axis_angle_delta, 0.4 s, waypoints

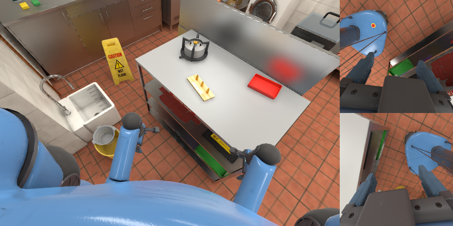R 310 -290 1006, 0 0 -100, -100 8 0, 94. L 335 216 1006, 0 -1 -100, 100 8 0, 94. Base. Camera 97 15 1755, 50 11 -86, 21 -98 0

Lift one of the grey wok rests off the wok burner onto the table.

right position: 0.0 -0.1 0.0; rotation: 0.29 -0.96 0.01 0.1
left position: 0.0 -0.1 0.0; rotation: 0.27 -0.96 0.00 0.1
base: 5.9 5.1 -8.0
